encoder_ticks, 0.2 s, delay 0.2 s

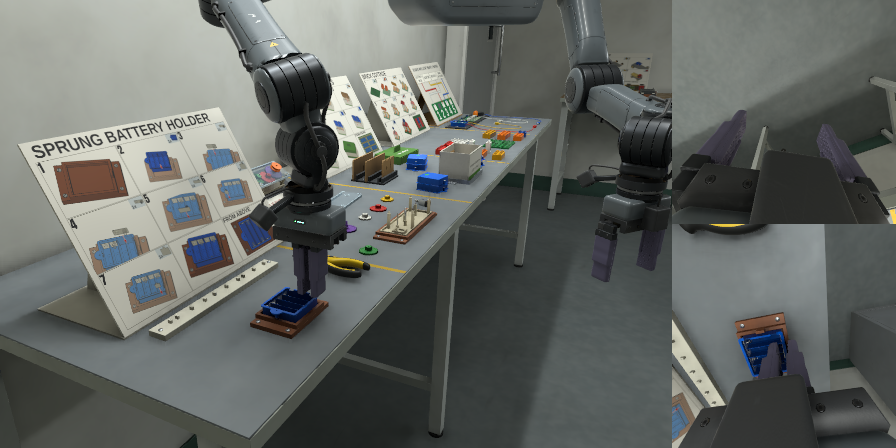R joints 31 71 -58 84 -63 -13 -34, 373 -522 53, 0 1 -100, 79 62 0, 12. L joints 26 -10 -24 61 -43 -87 69, 494 -17 37, 0 0 -100, 0 -100 0, 94. Torso joints 533. Base. Camera 1026 -761 400, -86 37 -34, 40 92 -1
2399,2860,1390,3003,1333,1902,1662,12,2342,1934,1780,2738,1554,1053,2830,94,533,0,0,2048

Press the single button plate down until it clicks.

2394,2945,1411,3091,1307,1929,1697,70,2342,1934,1780,2738,1554,1053,2830,94,533,0,0,2048
